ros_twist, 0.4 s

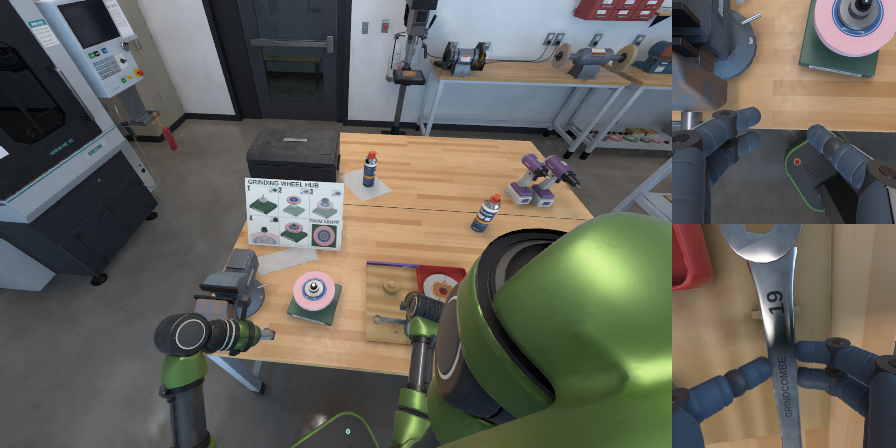R 273 -420 963, -7 3 -100, -82 57 8, 15, tips 0 -17 129, 12 16 131, -12 16 130. L 427 28 1142, 37 -20 -91, -61 -79 -7, 39, tips 0 29 145, 12 -28 147, -12 -28 147. Base. Camera 101 -39 1836, 59 -33 -74, -49 -87 0

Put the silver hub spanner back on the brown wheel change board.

right_twist: {linear: {x: -0.002, y: -0.004, z: -0.005}, angular: {x: -0.01, y: 0.00, z: 0.00}}
right_gripper: {position: 0.000}
right_thumb: {thumb_x: 0.000, thumb_y: 0.000, thumb_z: 0.000}
right_index: {index_x: 0.000, index_y: 0.000, index_z: 0.000}
right_middle: {middle_x: 0.000, middle_y: 0.000, middle_z: 0.000}
left_twist: {linear: {x: 0.000, y: 0.000, z: 0.000}, angular: {x: 0.00, y: 0.00, z: 0.00}}
left_gripper: {position: 0.040}
left_thumb: {thumb_x: 0.000, thumb_y: 0.000, thumb_z: 0.000}
left_index: {index_x: 0.000, index_y: 0.000, index_z: 0.000}
left_middle: {middle_x: 0.000, middle_y: 0.000, middle_z: 0.000}
cmd_vel: {linear: {x: 0.000, y: 0.000}, angular: {z: 0.000}}
